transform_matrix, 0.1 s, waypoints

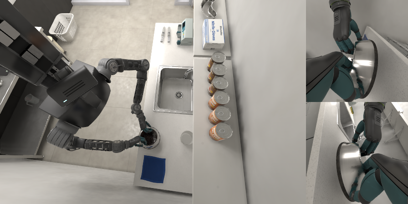R 391 -81 79, 65 0 -76, 28 93 23, 25, tips 14 25 124, 20 65 126, 4 65 126, -13 67 121. L 385 55 81, 64 6 -76, -35 91 -22, 24, tips 15 -27 124, 21 -67 125, 4 -67 126, -12 -68 122. Base. Camera 592 -97 1281, -22 30 -93, 90 43 -7
right matrix: -0.712 0.277 0.645 0.391 0.363 0.932 0.001 -0.081 -0.601 0.235 -0.764 0.079; gripper: 0.025; thumb: 0.014 0.025 0.124; index: 0.020 0.065 0.126; middle: 0.004 0.065 0.126; ring: -0.013 0.067 0.121
left matrix: -0.682 -0.351 0.642 0.385 -0.410 0.910 0.062 0.055 -0.606 -0.221 -0.764 0.081; gripper: 0.024; thumb: 0.015 -0.027 0.124; index: 0.021 -0.067 0.125; middle: 0.004 -0.067 0.126; ring: -0.012 -0.068 0.122
base: 0.000 0.000 0.000

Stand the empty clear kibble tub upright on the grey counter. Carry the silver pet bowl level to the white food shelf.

right matrix: -0.708 0.275 0.650 0.414 0.363 0.932 0.001 -0.081 -0.605 0.237 -0.760 0.129; gripper: 0.011; thumb: 0.019 0.059 0.111; index: 0.020 0.046 0.119; middle: 0.005 0.052 0.121; ring: -0.012 0.064 0.121
left matrix: -0.681 -0.353 0.642 0.407 -0.413 0.909 0.060 0.055 -0.605 -0.224 -0.764 0.131; gripper: 0.010; thumb: 0.018 -0.059 0.112; index: 0.020 -0.049 0.119; middle: 0.005 -0.056 0.122; ring: -0.012 -0.063 0.120
